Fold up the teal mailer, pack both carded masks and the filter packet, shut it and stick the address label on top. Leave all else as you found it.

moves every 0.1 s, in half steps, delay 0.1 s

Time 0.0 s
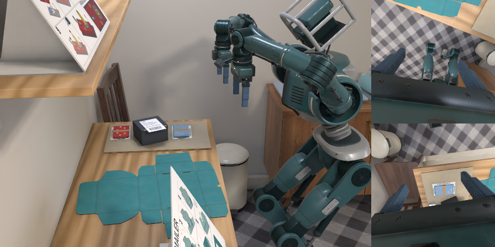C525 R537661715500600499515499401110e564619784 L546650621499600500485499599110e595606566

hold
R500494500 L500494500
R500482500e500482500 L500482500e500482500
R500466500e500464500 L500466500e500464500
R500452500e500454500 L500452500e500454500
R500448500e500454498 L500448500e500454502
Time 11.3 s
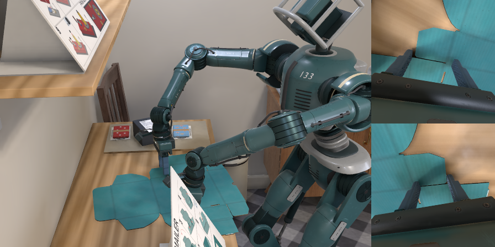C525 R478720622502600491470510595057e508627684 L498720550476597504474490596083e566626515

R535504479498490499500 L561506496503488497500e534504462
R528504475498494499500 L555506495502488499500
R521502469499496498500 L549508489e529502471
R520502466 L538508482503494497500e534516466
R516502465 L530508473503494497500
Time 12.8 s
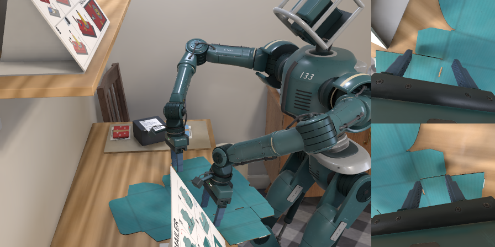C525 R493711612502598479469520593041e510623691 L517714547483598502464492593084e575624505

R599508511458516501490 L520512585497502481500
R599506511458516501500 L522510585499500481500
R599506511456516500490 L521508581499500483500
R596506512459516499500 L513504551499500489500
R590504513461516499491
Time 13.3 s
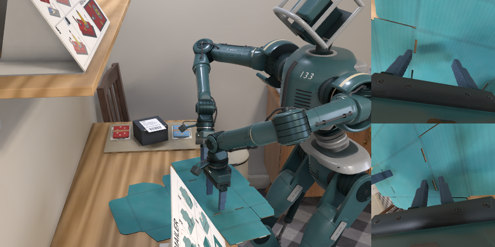C525 R518713616495583444481554582018e522635716 L523717569499600500464500593084e563626518

R562500507471512500500
R534500503483506501500
R518500501489502501500
R518502503492502500500
R518502503492504500500
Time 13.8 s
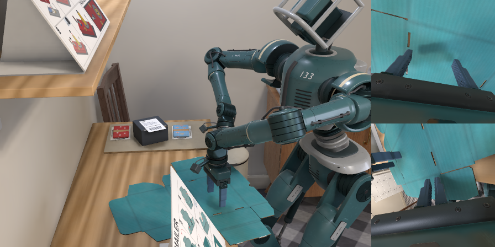C525 R531713618490570429487569571008e532644725 L523717569500600500464500593084e563626518

R520500502492504500500
R520500503492502500500e528522518
R518500501492502500500e537532523
R518500501492504500500e547540526
R518500503491504502492e551538525
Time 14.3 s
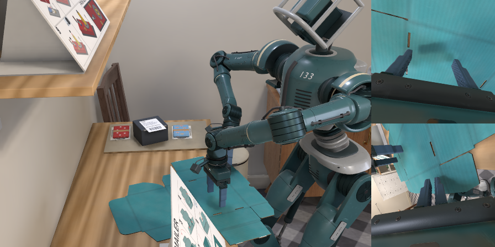C525 R536714618488565425489574566008e540651730 L523717569500600500464500593084e563626518

R520502503491502502500e554536523
R520502503492504500500e554534521
R520500503492504500500e557532518 L500502500
R520500503492504500500e560530517
R519500505492504500500e561528513
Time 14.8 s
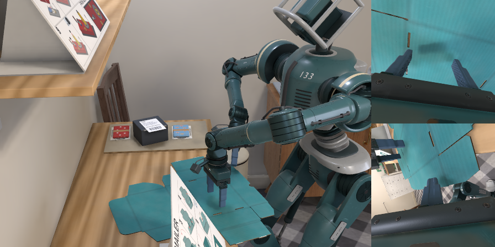C525 R541714619485559421490579560000e555660735 L523717569500600500464500593084e563626518

R517502505491504502500e557524512
R518502503491504502500e553520511
R520500503490504499500e552514508
R520500503492504500500e552512508
R517502505494504500500e546510505
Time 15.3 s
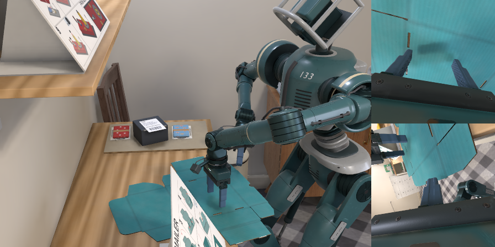C525 R546714620482552417492584554000e569665738 L523717569500600500464500593084e563626518

R510500503496502501500e526506503
R502500501
hold
hold
R501534490 L496514505
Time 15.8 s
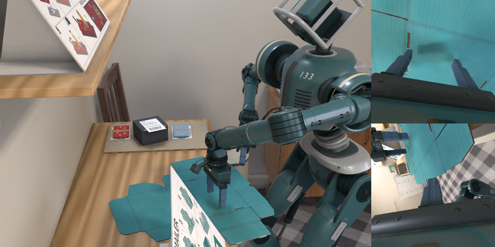C525 R548714621481550415492585552000e573665738 L523717569500600500464500593084e563626518

R500566477e525558470 L495530511501502498500
R500578471e532568461 L497538510
R499574473501500498500e521556462 L499536502
R488554478e498540470 L501532498
R474522480e481524480
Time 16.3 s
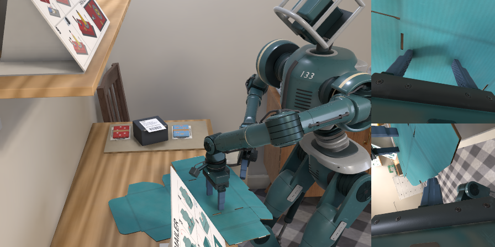C525 R548730615481550415493585552000e577679729 L522721571499600501465499594083e562629520

R482490489502498499500
R497470497503496497500
R502458501503496497500
R502452501505496495500
R494448498512492493500
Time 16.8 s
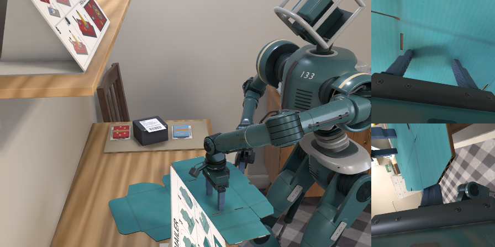C525 R546725613484552416493584554000e572678730 L522721571500600501465499594083e562630520

R483444493520488489500
R474450491528488489500e419494477
R466456486532488488500e420510459
R457460482532492490500e424524439
R450464478533496493500e422530424
